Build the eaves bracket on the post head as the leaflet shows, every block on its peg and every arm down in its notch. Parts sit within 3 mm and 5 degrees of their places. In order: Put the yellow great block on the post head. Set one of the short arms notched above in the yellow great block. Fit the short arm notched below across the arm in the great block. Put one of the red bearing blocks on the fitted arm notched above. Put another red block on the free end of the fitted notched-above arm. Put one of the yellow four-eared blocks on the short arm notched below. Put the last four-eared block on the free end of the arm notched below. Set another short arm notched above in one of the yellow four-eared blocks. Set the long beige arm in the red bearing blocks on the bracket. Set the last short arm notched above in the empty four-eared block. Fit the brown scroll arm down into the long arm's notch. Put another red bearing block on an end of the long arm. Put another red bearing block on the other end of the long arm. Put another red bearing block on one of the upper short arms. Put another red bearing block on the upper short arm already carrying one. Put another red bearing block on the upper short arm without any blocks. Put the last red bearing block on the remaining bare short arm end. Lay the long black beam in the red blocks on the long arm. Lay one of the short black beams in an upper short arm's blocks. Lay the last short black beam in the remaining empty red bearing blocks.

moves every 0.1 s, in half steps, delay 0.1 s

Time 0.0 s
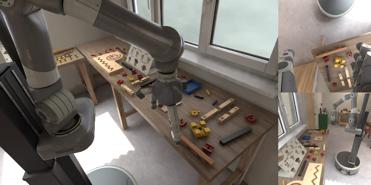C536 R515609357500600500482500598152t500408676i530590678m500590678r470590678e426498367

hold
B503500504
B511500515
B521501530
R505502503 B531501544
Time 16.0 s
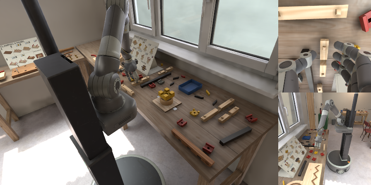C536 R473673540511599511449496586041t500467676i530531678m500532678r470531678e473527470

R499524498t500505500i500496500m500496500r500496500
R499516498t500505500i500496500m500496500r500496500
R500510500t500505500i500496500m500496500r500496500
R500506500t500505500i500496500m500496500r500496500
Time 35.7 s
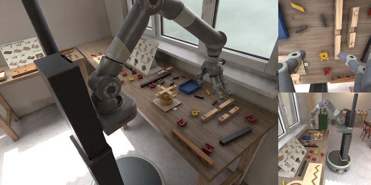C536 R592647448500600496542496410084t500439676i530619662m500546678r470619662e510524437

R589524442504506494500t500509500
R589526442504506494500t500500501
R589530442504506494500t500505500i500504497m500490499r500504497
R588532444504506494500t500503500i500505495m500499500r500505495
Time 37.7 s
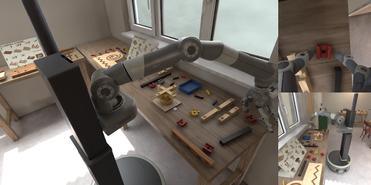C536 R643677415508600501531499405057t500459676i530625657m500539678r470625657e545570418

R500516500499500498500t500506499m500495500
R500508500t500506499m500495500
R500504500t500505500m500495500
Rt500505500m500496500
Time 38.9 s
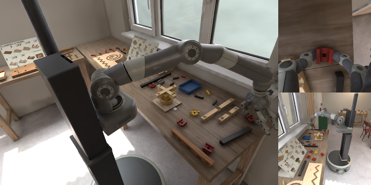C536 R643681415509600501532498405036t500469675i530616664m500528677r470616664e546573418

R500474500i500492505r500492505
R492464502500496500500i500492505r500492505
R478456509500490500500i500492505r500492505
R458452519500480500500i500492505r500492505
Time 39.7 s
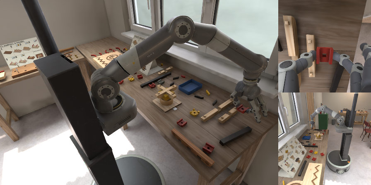C536 R627664422509600503556498417036t500469675i530598675m500528677r470598675e537549421

R409464537499456503500
R409468537499456503500
R409470537499454503500e446436487
R407470538499454503500
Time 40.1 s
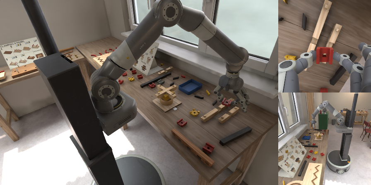C536 R607657430508600505580497440036t500469675i530594676m500528677r470594676e524531421

R407472538501454502500
R408474540501454502500
R408476540499454503500
R408478540499454503500
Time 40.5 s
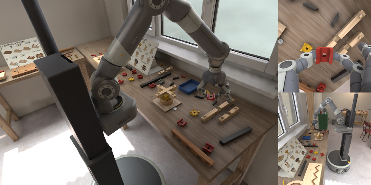C536 R587651438506600508596497472036t500469675i530594676m500528677r470594676e512518418

R406480540499454503500
R405482539499454503500
R407484538499454503500
R407488538499454503500
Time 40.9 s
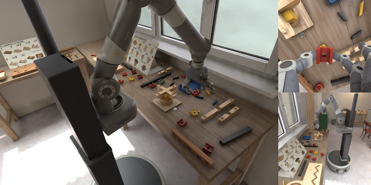C536 R566646447503600508600497507036t500469675i530594676m500528677r470594676e499509416

R405492539499454503500
R410498539501456502500
R418506537501458502500
R436514528499468503500
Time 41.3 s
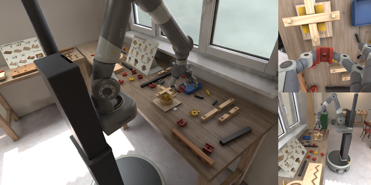C536 R546645455500600509591497541036t500469675i530594676m500528677r470594676e489504416

R459522516499480503500
R481520507
R494510501501498502500
hold
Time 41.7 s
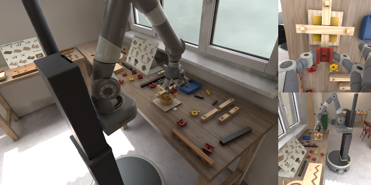C536 R538649459498600508585498553036t500469675i530594676m500528677r470594676e488504417

hold
R503504501503500501500
R504508503
R501510502
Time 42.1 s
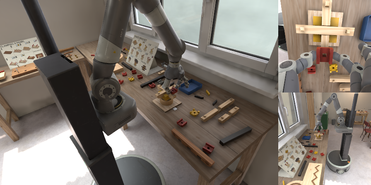C536 R538650459497600509585498553036t500469675i530594676m500528677r470594676e488504417

R498512501
R498514501
R500514500
R500508500
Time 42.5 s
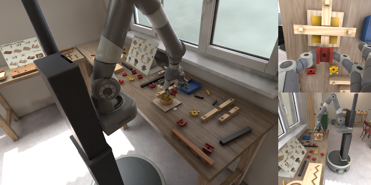C536 R538653459497600509585498553036t500469675i530594676m500528677r470594676e490505418

R500502500
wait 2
Rt500508498m500487496
R500498500t500501500m500499500
Rt500498500m500501500
R500498500t500497500m500502500
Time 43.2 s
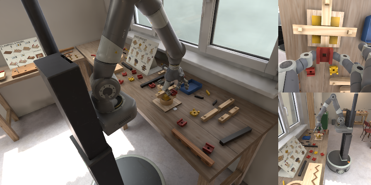C536 R538653459497600509585498553037t500469675i530594676m500529678r470594676e491506418

R500496500t500496500m500503500
R500490500t500492500i500509496m500508500r500509496
R500482500t500488500i500519490m500512500r500519490
R501474497t500490500i500518490r500518490
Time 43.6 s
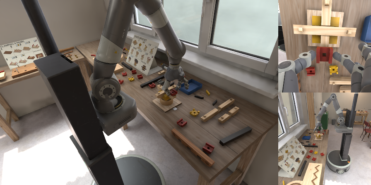C536 R538652459497600509585498553046t500464675i530596675m500533678r470596675e490505417

R504468487500506500500i500516490r500516490
R510468470500514500500i500513491r500513491
R520476443497524499500i500511492r500511492
R528488419497536499500
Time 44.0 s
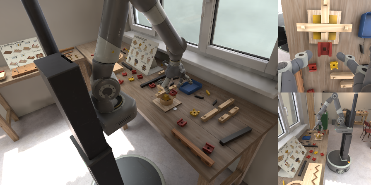C536 R539646456498600509587497549064t500455675i530618663m500543678r470618663e485503415

R534498407497542499500i500503497r500503497
R534506402496544500500
R534514402496542500500
R534518402496542500500i500504496r500504496
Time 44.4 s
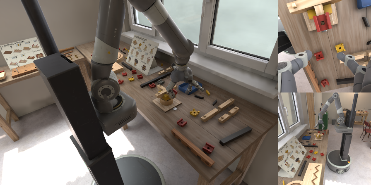C536 R546645436501600508598498520065t500455675i530622659m500543678r470622659e483502410

R534520402496544500500i500504496
R534522402497544499500
R533526405496542500500
R535528404496542500500
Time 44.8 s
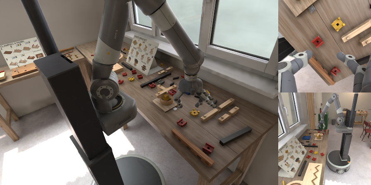C536 R553649415503600505599498487065t500455675i530622660m500543678r470622660e489504407

R536532406496542500500
R533534405496540500500
R532538408496540500500
R531542410498540501500e554534470
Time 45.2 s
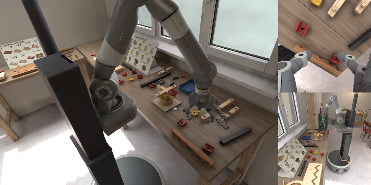C536 R561656394503600502590498457065t500455675i530622660m500543678r470622660e500508403

R529548420498536501500e556538469
R525550429497530499500i500505496
R515544454497520499500
R507534479497510499500i500503497
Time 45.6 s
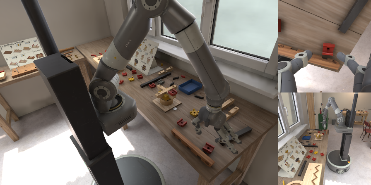C536 R567666376501600500575499434065t500455675i530622659m500543678r470622660e512517397

R504518494
Ri500499500
hold
hold
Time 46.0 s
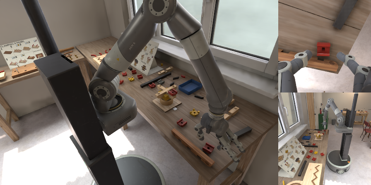C536 R568671373501600499572498430065t500455675i530625657m500543678r470622660e516520396

R498500501i500501500
Ri500500501
R498500501i500500501
R498500501
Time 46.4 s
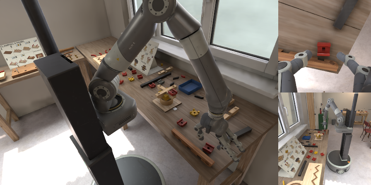C536 R568671373502600499572498430065t500455675i530626656m500543678r470622660e516520396

R498500501
hold
hold
R500522500t500504500m500496500r500503497
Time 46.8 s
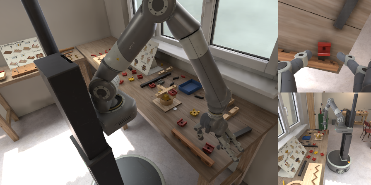C536 R568671373502600499572498430065t500455675i530623658m500543678r470622660e516520396

R499540498t500505500m500495500
R499544498
R500536500t500505500m500495500
R500526500t500504500m500495500
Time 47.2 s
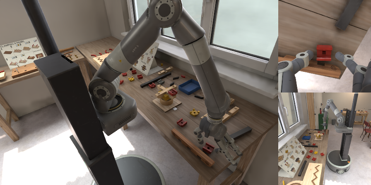C536 R568679373501600499572498430057t500459676i530623658m500539678r470621660e520524395

R500516500500500500500t500505500
R500510500t500504500m500495500
Rt500505500m500496500
R500502500t500505500m500496500
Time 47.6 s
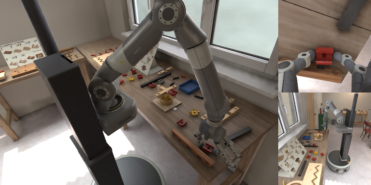C536 R568682373501600499572498430047t500463676i530623658m500533678r470621660e523527394

Rm500496500
Rt500504500m500496500
Rt500504500m500496500
Rt500501500m500499500
Rt500506498i500499500m500490497r500502498
Rt500513496i500496504m500480493r500498502
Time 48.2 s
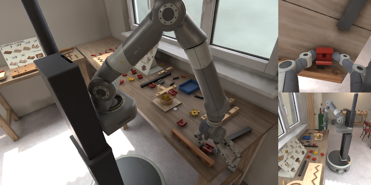C536 R568682373501600499572499430040t500467676i530623658m500529678r470621660e523527394

Rt500517495i500492506m500474491r500494505
Ri500492506m500476491r500492506
Rt500517495i500492506m500475491r500492506
Ri500492505r500494504
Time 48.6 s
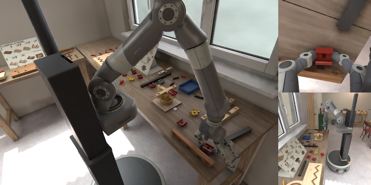C536 R568682373501600499572498430036t500468675i530615665m500527677r470616665e523527394

R500500500i500492505r500494504
R500496500i500493504r500495503
R500490500i500492504r500494503
R500480500
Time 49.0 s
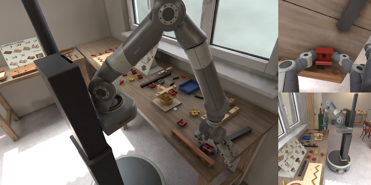C536 R568682373501600499572498430036t500468675i530606671m500527677r470608670e523527394

R498470501i500494503r500495503
R495456512t500517495i500494503r500494503
R490442525500502500500
R480434546500504500500
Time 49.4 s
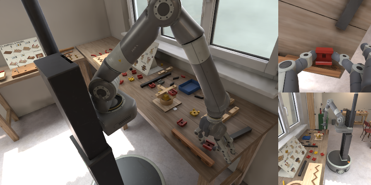C536 R567675374501600499572498430036t500468675i530598675m500527677r470602673e518522396

R472434565501504502500r500496501
R468442579501504502500
R465450587501504502500
R462456589499506503500
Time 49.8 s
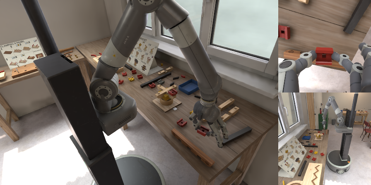C536 R562661387502600499570498428036t500468675i530595676m500527677r470595676e506512404

R463460590499506503500
R464464592500506500500
R462468593501504502500
R461470591501504502500
